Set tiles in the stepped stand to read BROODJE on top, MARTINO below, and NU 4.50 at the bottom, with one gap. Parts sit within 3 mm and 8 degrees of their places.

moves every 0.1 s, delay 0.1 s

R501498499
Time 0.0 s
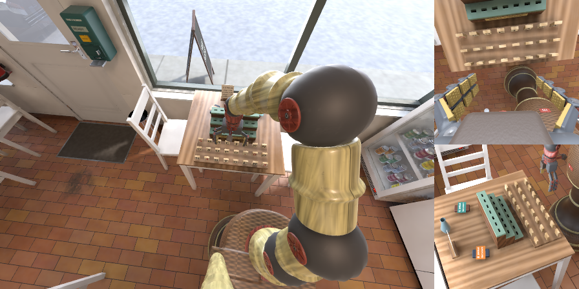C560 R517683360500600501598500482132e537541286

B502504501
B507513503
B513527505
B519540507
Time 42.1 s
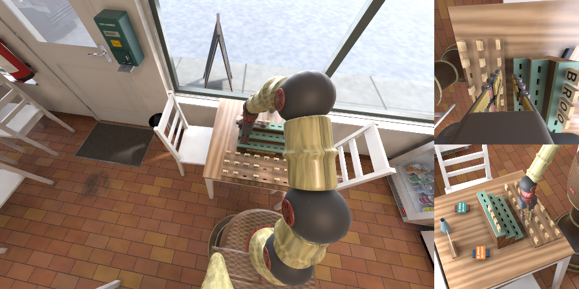C560 R539708379500600500518500598026e545560310

R464528468
R465529469
R468530472
R473530475
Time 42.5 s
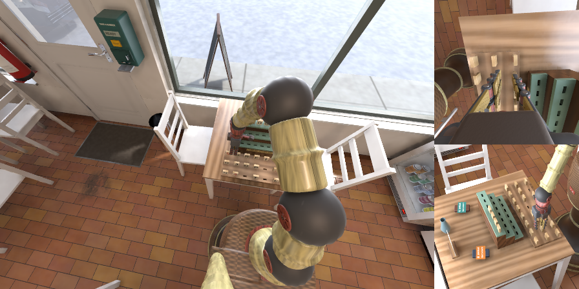C560 R524721367500600500518500598026e537563310

R481525482
R489519488
R495509495
hold
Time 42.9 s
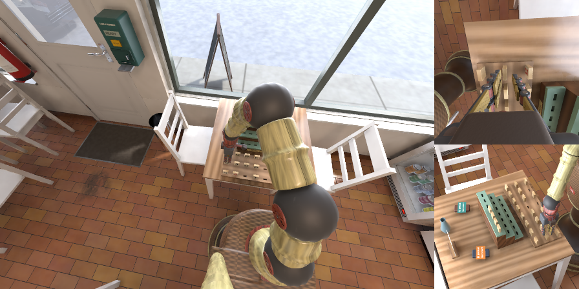C560 R517731361500600500518500598026e530569312

hold
R501498498
R501499498
R501506498
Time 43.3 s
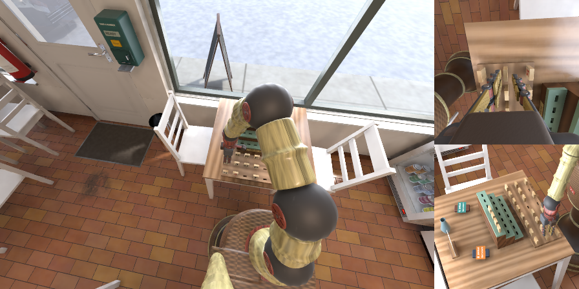C560 R517731360500600500518500598026e530570313

R501514497500500500474
R501516497
R500509498
R500502499
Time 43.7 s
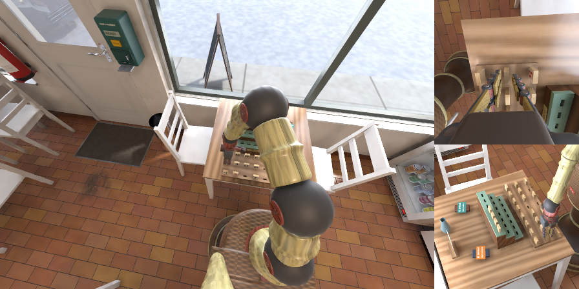C560 R517737360500600499518501598024e529573315

R501499499
hold
hold
hold
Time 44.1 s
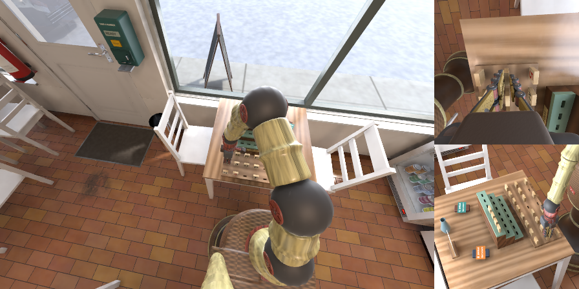C560 R517737360500600500518500598011e529574316

hold
R500493499
R500486499
R501477499
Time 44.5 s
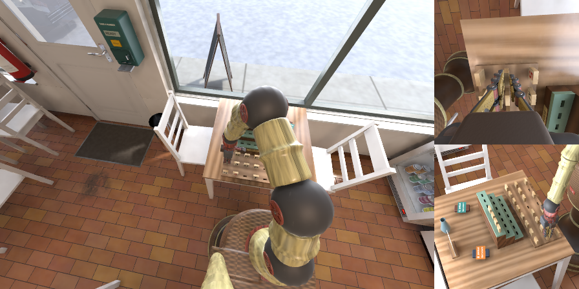C560 R517736360500600500518500598011e529573315

R503472500
R512468507
R523468515
R533468522
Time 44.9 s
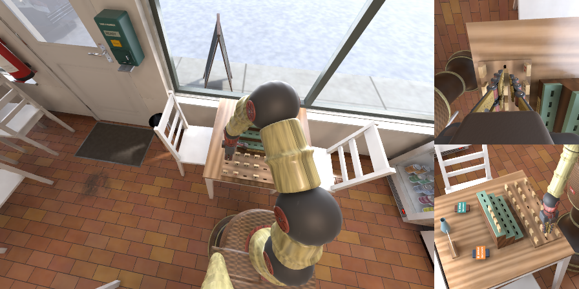C560 R520725362500600500517500598011e532566311

R538467526
R540467526
R540468526
R540469526
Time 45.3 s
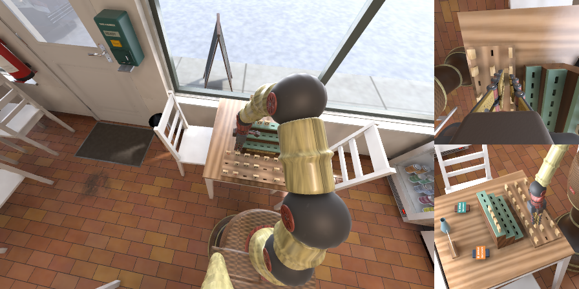C560 R535712372499600500518501598011e541561308

R540469527
R541471527
R542472528
R543472528
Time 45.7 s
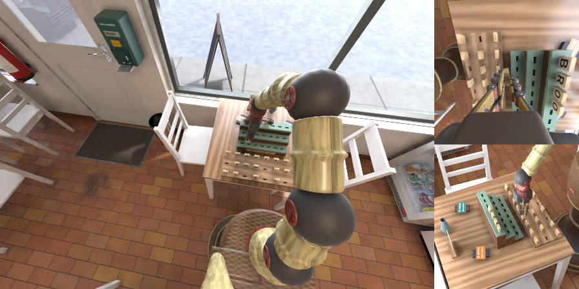C560 R551701383499600500518501598011e550558308

R543473528
R543475528
R543477529
R544479530
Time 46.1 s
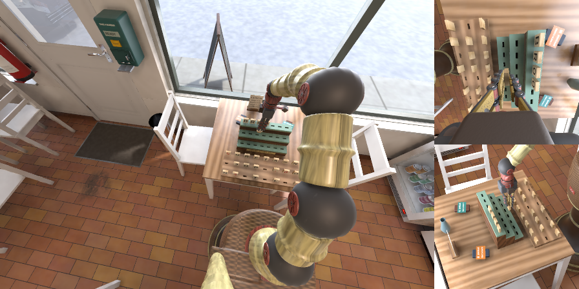C560 R568690395499600499518501598011e557559310

R545482530
R546490529
R545499528
R534514521
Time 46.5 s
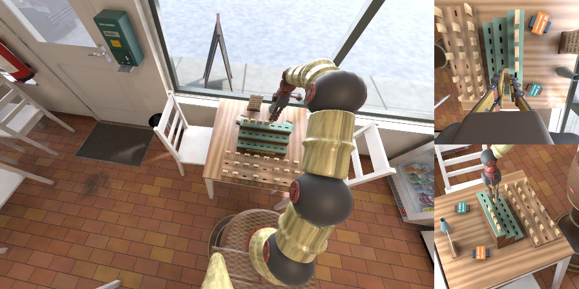C560 R587685407500600499518501598011e566564316

R520525513
R508529505
R501523500
R499513498
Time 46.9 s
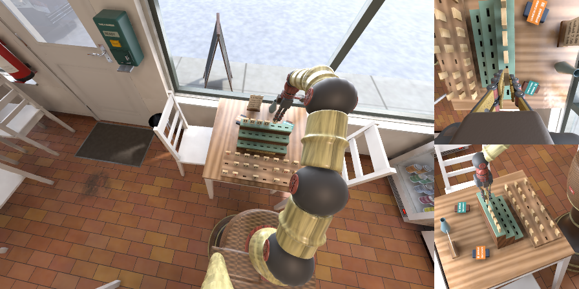C560 R594695412500600499518501598011e571574322

hold
hold
hold
R500499499
R500501499
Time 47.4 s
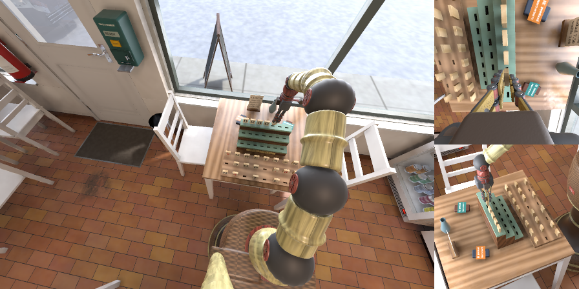C560 R594697412500600500518500598011e571575324

R500503499
R499504499
R500504499
R500505498
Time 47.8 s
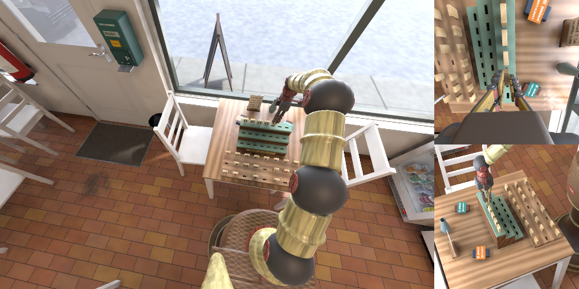C560 R594699412500600500518500598011e571576324

R500505498
R500505498
R500504499
R500504499
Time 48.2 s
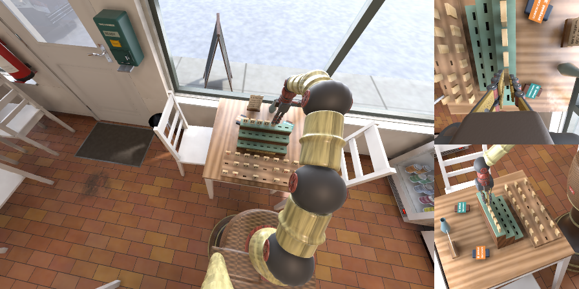C560 R594701412500600500518500598011e572578325

R500505499
R500503499
hold
hold
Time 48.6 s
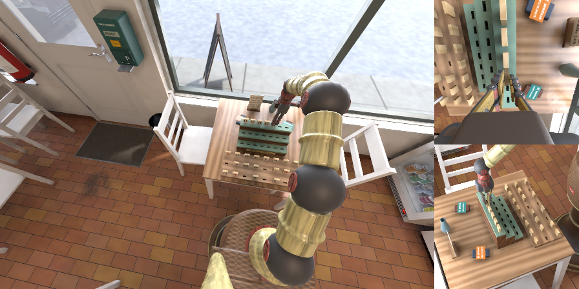C560 R594704412500600500518500598011e572579325

hold
hold
R501498499500501500510
R501498499500501500508
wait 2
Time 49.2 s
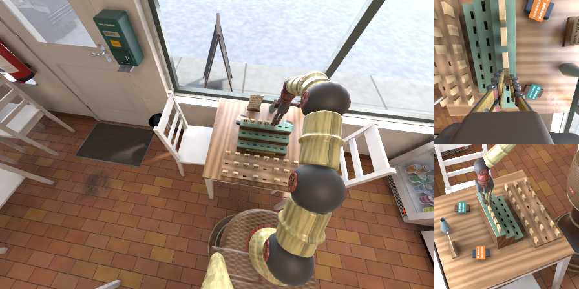C560 R594704412500600500519500598011e572579326

hold
hold
hold
hold
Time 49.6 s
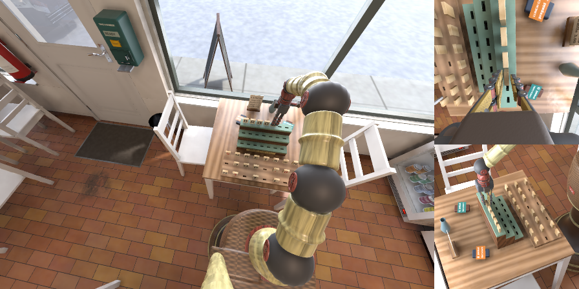C560 R594704412500600500519500598019e572579326

R500496498
R500492498
R500485499
R500479499
R498474497
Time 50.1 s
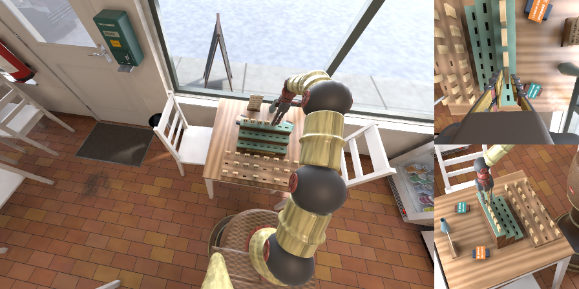C560 R594700412500600500519500598019e572577325

R492471491
R482474483500499500507
R470485472
R463498464500500500500
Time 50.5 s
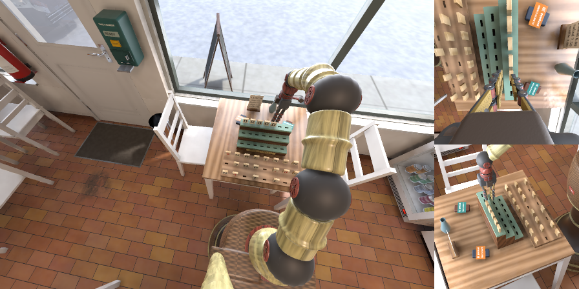C560 R589691408500600500518500598019e569570320

R461508462
R461514463
R462518465
R464520465
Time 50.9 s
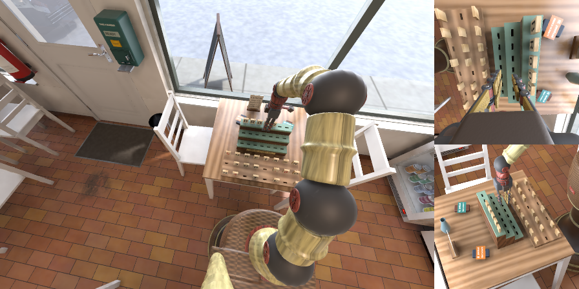C560 R573694394501600501518499598026e561561312

R464522465
R465523465
R465524466
R466525467
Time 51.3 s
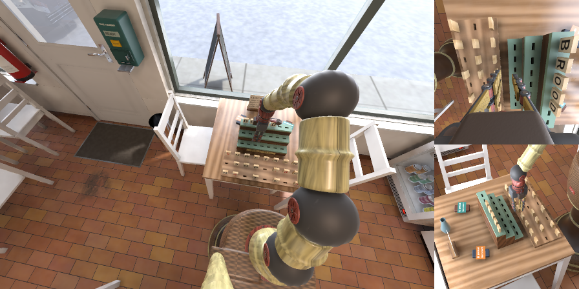C560 R558704381501600500518500598026e554559308

R466527467
R467528467
R467529467
R470529469
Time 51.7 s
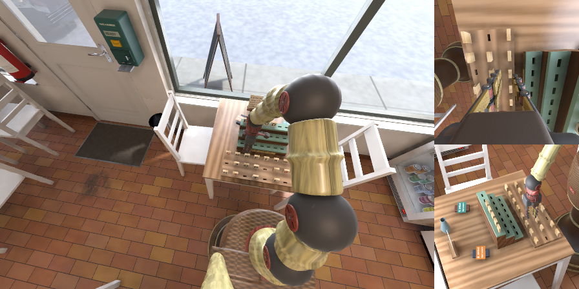C560 R544716368501600500518500598026e547560308

R473529473
R479527479
R486522486
R494513493
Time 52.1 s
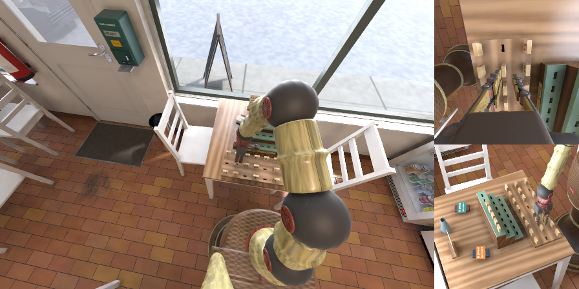C560 R534728358500600500518500598026e540566310

R498505497
hold
hold
R501507499
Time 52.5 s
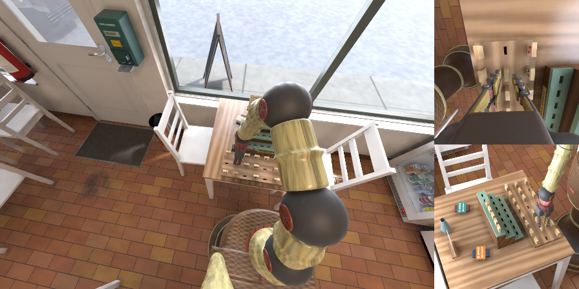C560 R532731357500600500518500598026e539568312

R501515499500500500474
R501515498
R501508499
hold
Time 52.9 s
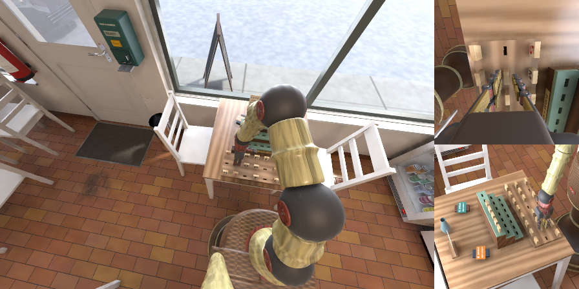C560 R532737357500600500518500598026e539572314

R501499498
hold
hold
hold
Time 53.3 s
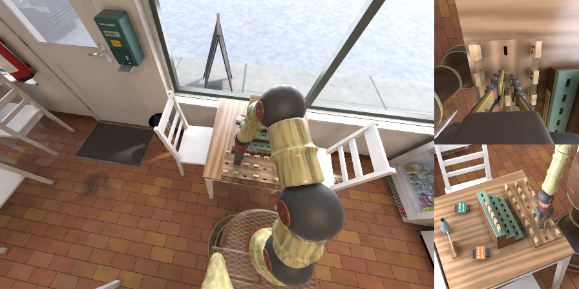C560 R532737357500600500518500598012e539572315

hold
R501493499
R501486499
R500477499
